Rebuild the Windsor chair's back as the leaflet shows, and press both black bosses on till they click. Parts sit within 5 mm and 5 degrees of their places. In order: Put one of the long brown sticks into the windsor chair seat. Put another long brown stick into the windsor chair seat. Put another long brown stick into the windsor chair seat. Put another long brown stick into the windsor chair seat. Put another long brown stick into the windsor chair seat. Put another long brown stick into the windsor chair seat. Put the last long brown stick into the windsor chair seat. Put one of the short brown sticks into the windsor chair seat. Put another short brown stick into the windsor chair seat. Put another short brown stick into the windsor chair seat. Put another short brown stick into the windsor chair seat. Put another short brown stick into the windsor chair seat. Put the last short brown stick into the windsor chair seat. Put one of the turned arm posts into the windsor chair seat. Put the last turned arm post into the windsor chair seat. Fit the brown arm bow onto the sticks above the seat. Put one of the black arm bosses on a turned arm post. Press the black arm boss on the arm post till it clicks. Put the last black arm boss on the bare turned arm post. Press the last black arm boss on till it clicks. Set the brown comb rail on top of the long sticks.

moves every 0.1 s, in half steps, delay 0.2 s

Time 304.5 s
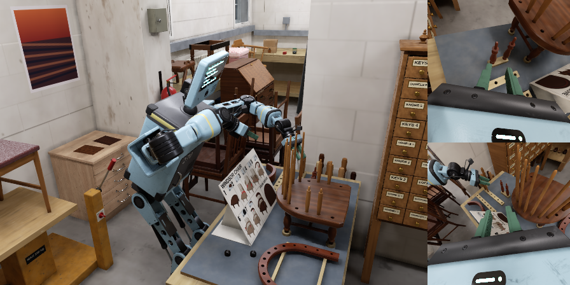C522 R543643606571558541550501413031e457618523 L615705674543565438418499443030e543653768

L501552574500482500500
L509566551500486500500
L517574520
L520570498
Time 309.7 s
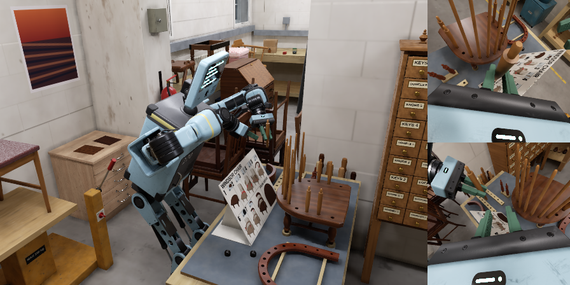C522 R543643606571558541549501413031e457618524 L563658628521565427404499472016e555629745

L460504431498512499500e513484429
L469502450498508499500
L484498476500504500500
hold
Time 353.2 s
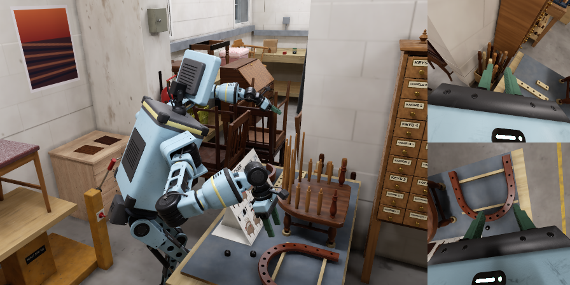C522 R552688491528595487457500410062e465664497 L597662745585553498498498400026e474629752

R528576475504500510500e530500500
R531584459503498512500e541496500
R531586446505498513500e549494501
R529582436504500510500e555496504
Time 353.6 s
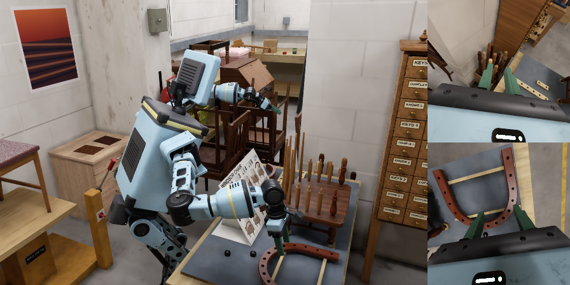C522 R558702487520598491457500410062e470663497 L597662745585553498498498400026e474629752

R528580434504500510500e564496508
R525576441504500510500
R516566461
R507552483
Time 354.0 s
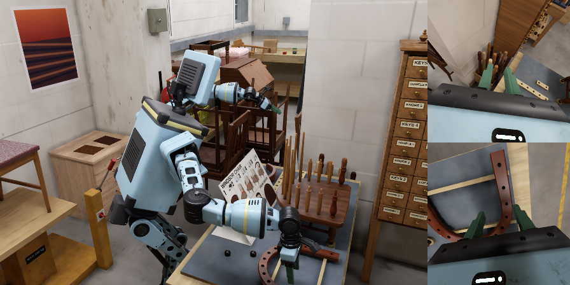C522 R565723472510599496458500409062e487661499 L597662745585553498498498400026e474629752

R500530496
hold
hold
hold
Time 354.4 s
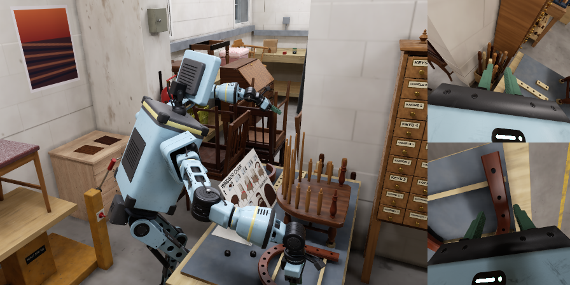C522 R566730470509599495458500409062e490661499 L597662745585553498498498400026e474629752

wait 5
R502500501
hold
hold
hold
R496518498
R491534496
R491544496
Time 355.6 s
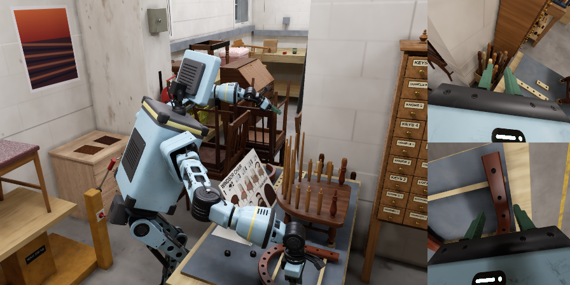C522 R566730470509599495458500409062e490661499 L597662745585553498498498400026e474629752

R495546496e505510504
R499544497
R500536500
R500520500
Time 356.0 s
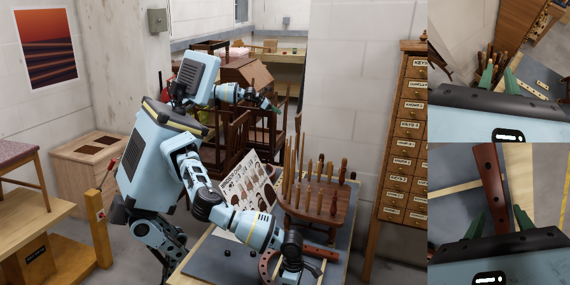C522 R565739469509599495458500409062e491662500 L597662745585553498498498400026e474629752

hold
R500500500
R500500500500500500460
R500500500500500500460
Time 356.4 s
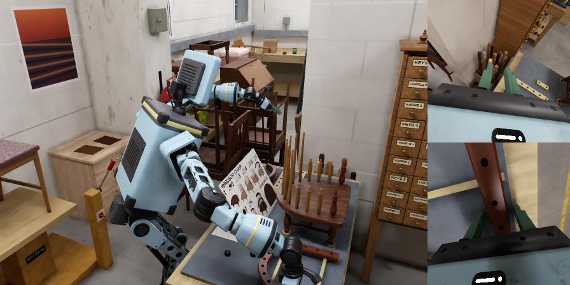C522 R565744469509599495458500409062e493662500 L597662745585553498498498400026e474629752

R500500500500500500460
R500500500500500500460
R500500500500500500490
R500500500500500500490
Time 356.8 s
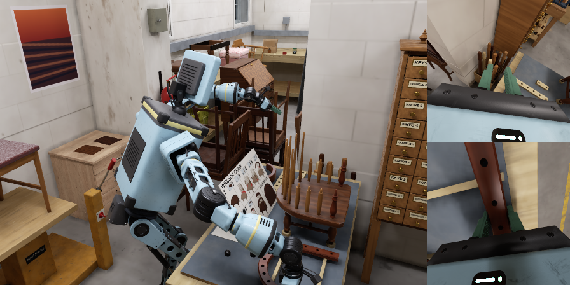C522 R565744469510599496457500410037e493662500 L597662745585553498498498400026e474629752

R500500500500500500490
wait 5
Re504490500
Re511480500
R499502502
Re509484499
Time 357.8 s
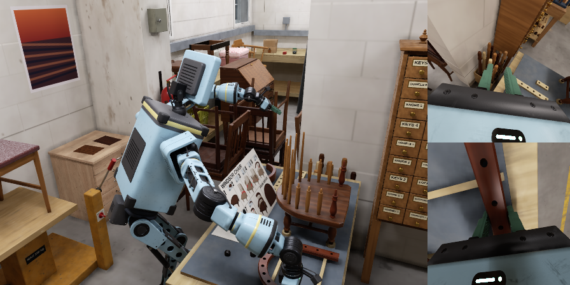C522 R565744469510599496457500410037e494660500 L597662745585553498498498400026e474629752

hold
Re512486503 Le500500500
Re514484504 Le500500500
Re516482503
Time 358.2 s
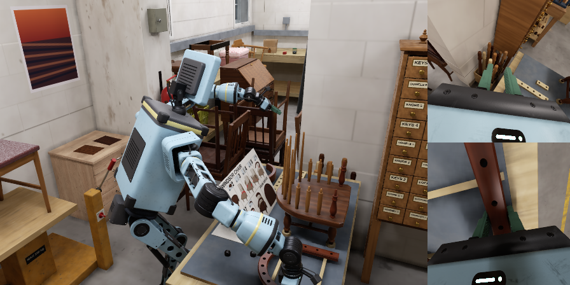C522 R565744469510599496457500410037e495658501 L597662745585553498498498400026e474629752

Re518480503
hold
hold
R500504500
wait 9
R499506502
Re520476504
R498506499
hold
R498498499 L496500505500500500520
R498476499 L481502520499498502500
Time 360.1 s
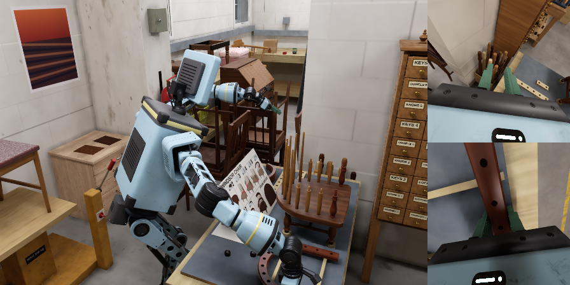C522 R564744469510599496457500410037e495658501 L597662746585553498498498400026e474629752

R497446501502500501500 L463504541
R491418505 L444508565500496504500
R486400507503500499500e472436495 L432510578500494504500
R482392507e519324523 L427508580500494504500
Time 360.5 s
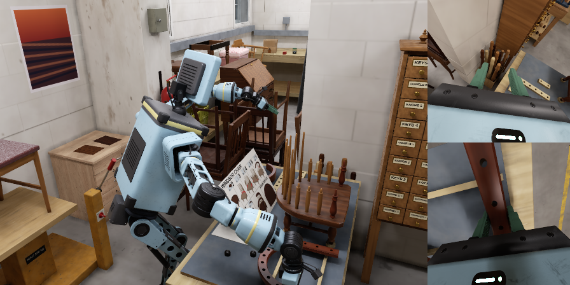C522 R564736469509599495458500409037e493657500 L591663752584554499500498400046e470629756

R480376511e545274554 L426510582500494506500
R483342519 L429512581500494506500
R494304530 L427512580500492506500
R513280542 L422518576500492506500
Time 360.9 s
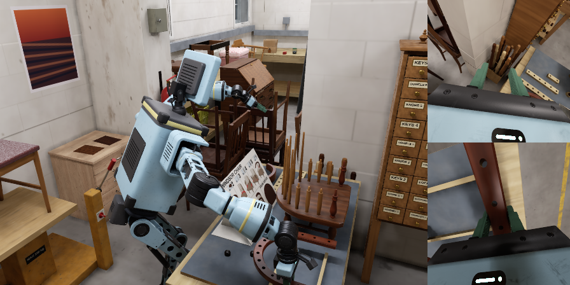C522 R558725467509600496456501410037e488646499 L575665769582557503505498400046e455630766

R535274552 L420524571500492506500e430512527
R554290553 L418530565500492506500e425510523
R562332544 L415538557499492508500
R559392520 L413546548498490510500
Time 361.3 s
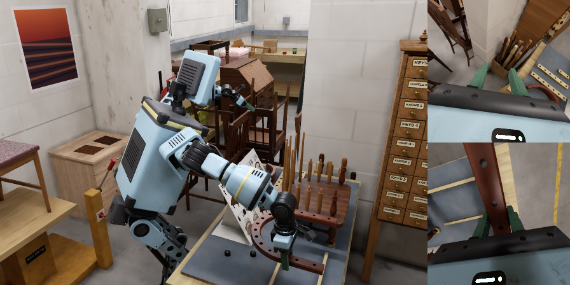C522 R560687472510599495458499409037e489614509 L555670787579561508512498401046e436633774

R562420507 L412550534498490510500
R567424506 L416550523497490507500
R568428514 L421556519497490507500
R563434520 L428556511497490507500
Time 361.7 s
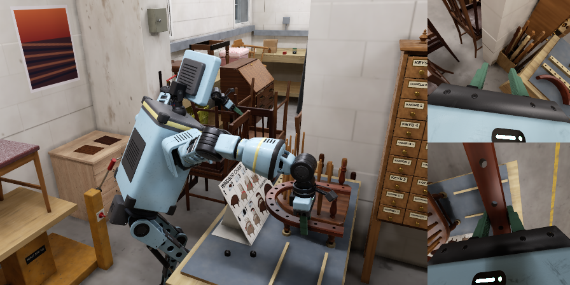C522 R574667476509599495458499409037e502612515 L536680794574567513519498402046e419639777

R558440527 L431554504499490508500
R555442534 L430554501499490508500
R551442550 L428558502497490507500
R547444568 L424564500496490509500
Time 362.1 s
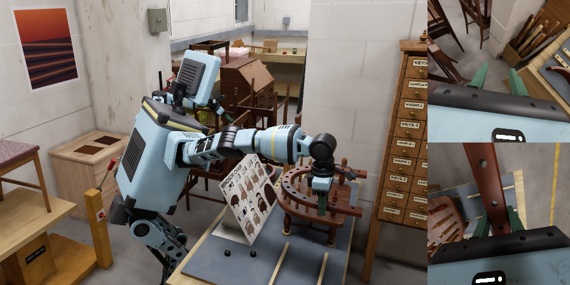C522 R586655481509599495458499409037e515614522 L522691796569570517526498403046e409644777

R540450584e520482539 L418568500496490509500
R529458595e485458524 L416570499496488509500
R515464604 L412570498498488510500
R504474608503498499500 L411566499498488510500
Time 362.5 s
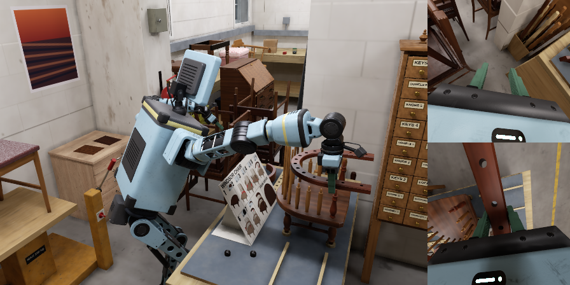C522 R596644497509599494458499409037e526614533 L504705795563575520534497406046e396652775

R503478612 L409560499496488509500
R501480611 L405552499495486511500
R501482611e483470519 L399536497495486511500e425534455
R499484610e492486509 L395516497495486511500e421536445
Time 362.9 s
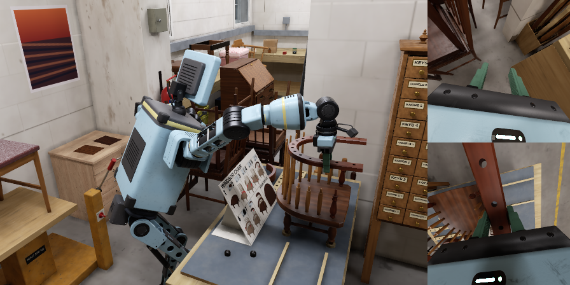C522 R597638520509599493458498409037e519601537 L484719795555580524543498410046e382659770

R499484606e500498504 L394494494495486511500e424530439
R500490593e505500504 L396474493493486510500e431520438
R499512558e503508493 L403456494493486510500e441512440
R501528524e502516479 L411442495493488510500e451508447
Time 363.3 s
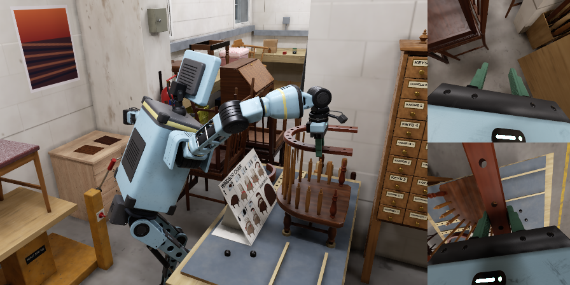C522 R597635546509599493458497409037e517597541 L458719793545585527554498416046e361667754

R500522506e501514483 L416432493494488508500e459504452
Re499506493 L421426493494490508500e468500458
R499498502504500500500 L420426494494490508500e475496466
L421424497494490508500e476496468
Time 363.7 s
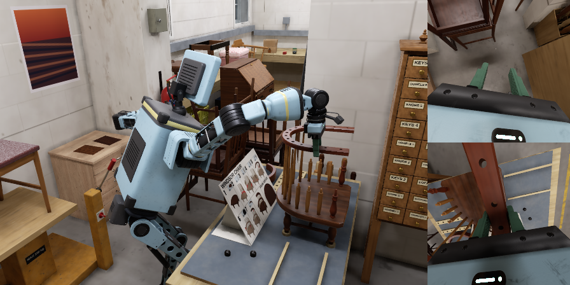C522 R597639549509599493459498409037e517599539 L442707791538589527561498421046e353669745

R500498500 L424424496494490508500e482496475
L424424494494490508500e486488481
R500502500504500500500 L424426494494488508500e485486483
L431430495495490507500e489482489
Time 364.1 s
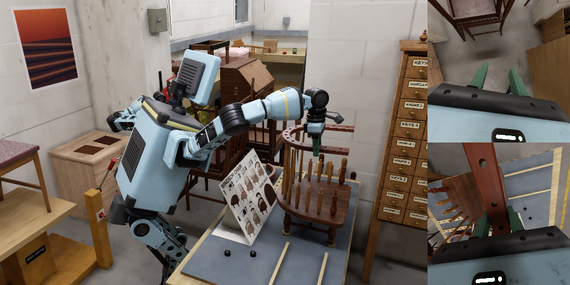C522 R597639549509599494459498409037e517599538 L422688789529592526568499426046e347668736

L443444496496492505500
L462462497497496503500e491478490
L483480499498498504500
hold
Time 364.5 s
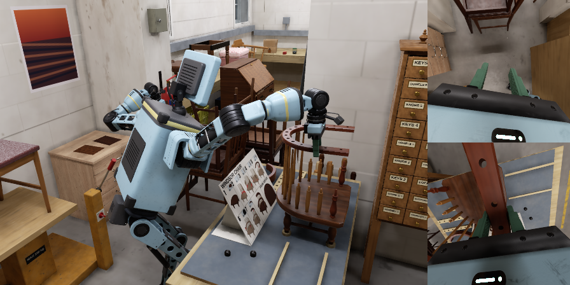C522 R597639549509599495459499409037e517599538 L410676788525594525572499430046e345664733

L502500501500500500500
hold
hold
hold
hold
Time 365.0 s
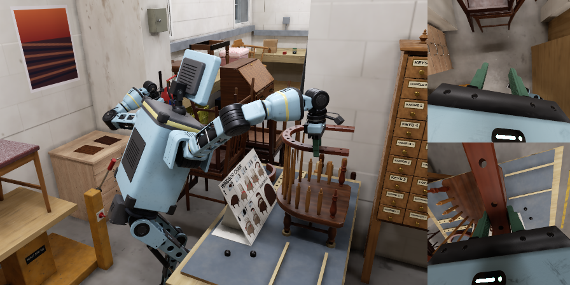C522 R597639549509599495459499409037e517599538 L409675788524594525572500431046e344663733

R499508497506502502500
R498518495508502506500
R498526495507502505500
R501526498
R500526500
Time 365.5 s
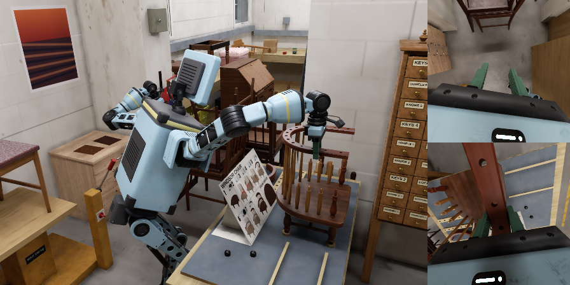C522 R596642548506600498458501409037e518600537 L409675788524594525572500431046e344663733

R497530501
R500540500504500500500
R500552500
R499560502
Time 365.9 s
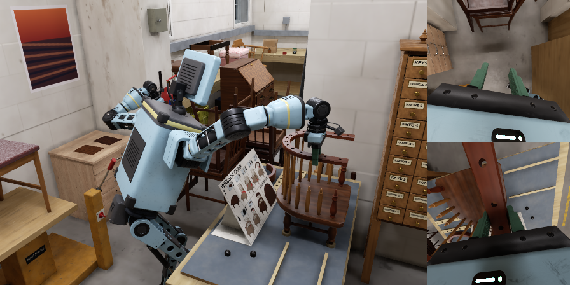C522 R596650548506600498457501410037e518603534 L409675788524594525572500431046e344663733

R499560502
R499558502
R497558501
R498554499
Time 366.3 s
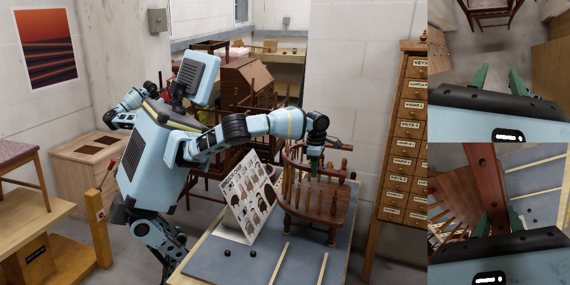C522 R596662548506600498457501410037e518605532 L409675788524594525572500431046e344663733

R500544500
R499524502
R499506502
hold
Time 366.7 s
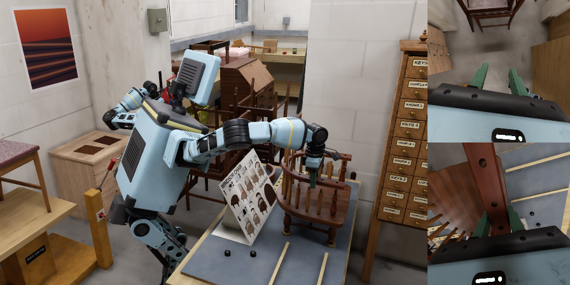C522 R596673548506600498457501410037e519609529 L409675788524594525572500431046e344663733

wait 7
R497498501
hold
hold
hold
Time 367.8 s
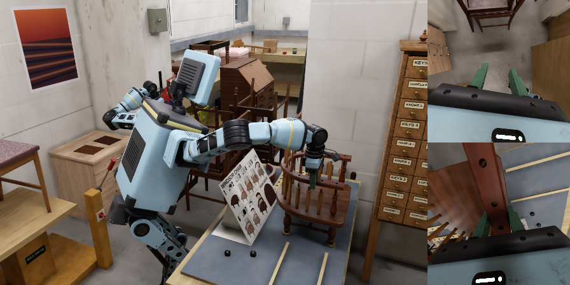C522 R596673548506600498457501410037e519609529 L409675788524594525572500431046e344663733

R502500501
R502504501
R502508501
R500508500
R500508500
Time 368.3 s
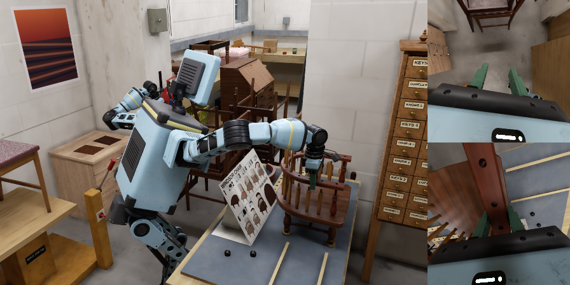C522 R596674548506600498457501410037e519610529 L409675788524594525572500431046e344663733

R499510502
R499510502
R500508500
R500508500
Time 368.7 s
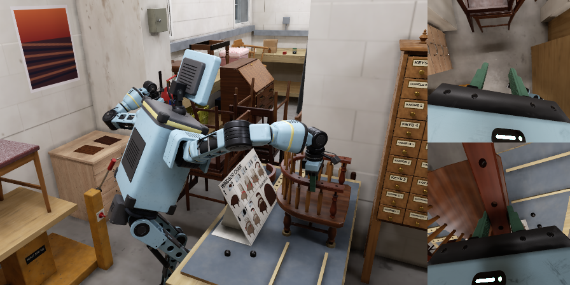C522 R596677548506600498457501410037e519610528 L409675788524594525572500431046e344663733

R499510502
R499510502
R499508502
R500508500
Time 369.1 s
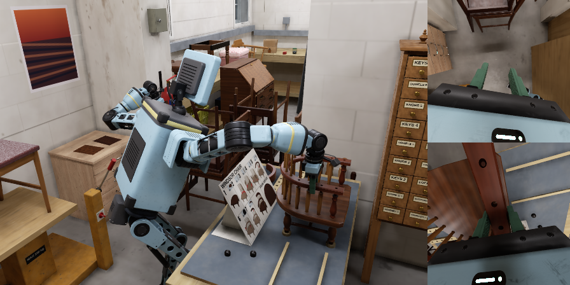C522 R596679548506600498457501410037e520611528 L409675788524594525572500431046e344663733

R500508500
R500508500
R499508502
R499508502
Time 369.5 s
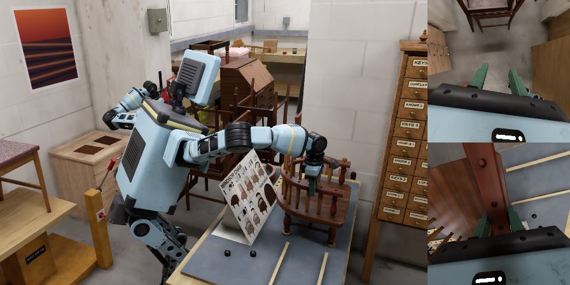C522 R596681548506600498457501410037e520612528 L409675788524594525572500431046e344663733

R500508500
R500508500
hold
hold
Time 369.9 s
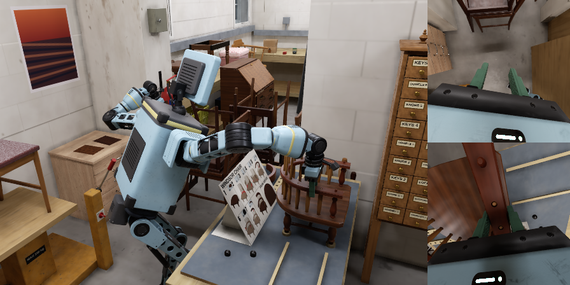C522 R596682548506600498457501410037e520612528 L409675788524594525572500431046e344663733

R501500498
hold
hold
R499500502
R500498500
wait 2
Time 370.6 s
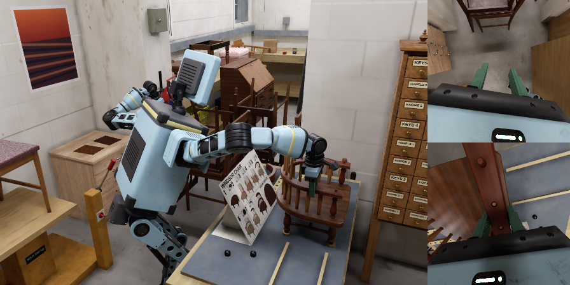C522 R596682548506600498457501410037e520612528 L409675788524594525572500431046e344663733

hold
R500498500503500499519
R500500500500500500500
hold
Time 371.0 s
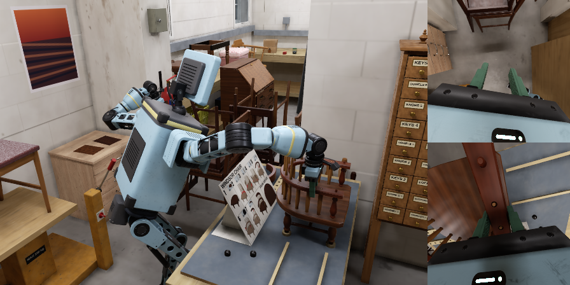C522 R596682548506600498457501410039e520612528 L409675788524594525572500431046e344663733

hold
hold
hold
hold
hold
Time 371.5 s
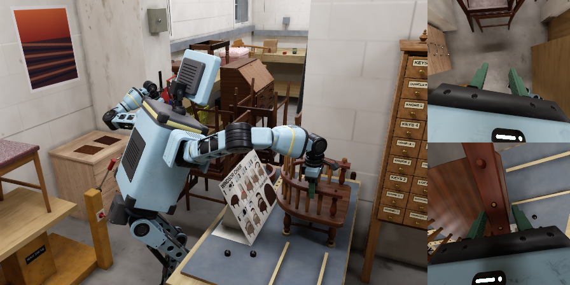C522 R596682548506600498457501410056e520612528 L409675788524594525572500431046e344663733

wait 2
L500498500e497490497
R499496502e499486502 L500490500e484450480
R499478502501500498500e498466506 L498474499501500498500e475406468
R500456500e494448508 L496460498e475382466
R498442499501500498500e492442509 L498448499499500497500e481376473
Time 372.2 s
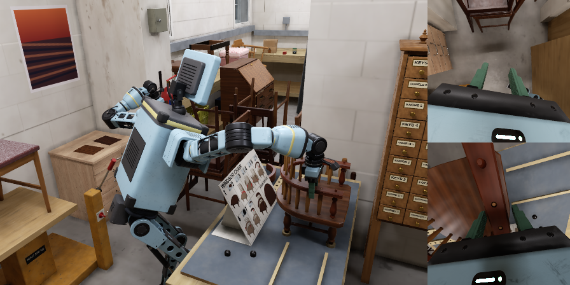C522 R596682548506600498457501410056e520611528 L409674788524594525572500431046e343658732

R498442499e492442509 L500446500e487388479
R500452500e494450508 L498454499501500498500e488412486
R500456500501500498500e497452507 L498458499e489422491
R500458500e496452509 L501460498e489422495
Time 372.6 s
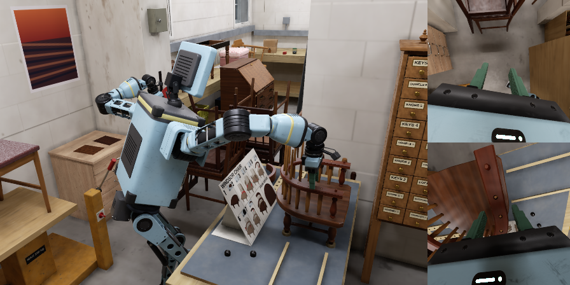C522 R596670548508600499457502410056e519599530 L409663788525594525572499431046e339633726

R499462497e497456512 L500462500e489424500
R500466500e501460513 L500466500e490424502
R500474500497500501500e503464519 L502470501499500502500e491420507
R502490501497500503500e510474524 L502482501498500504500e495424511
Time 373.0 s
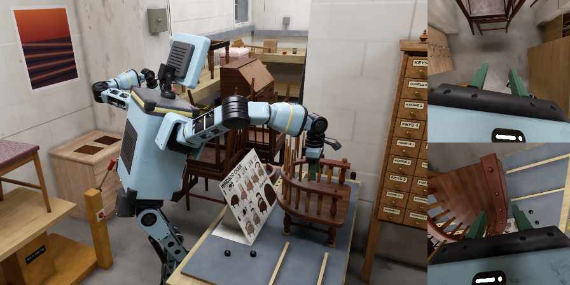C522 R596661548508600500457503410056e518589532 L409654788526593526572499431046e337616725

R502510501498500504500e512492518 L502498501e504446506
L502504501499500502500e506474500
hold
hold
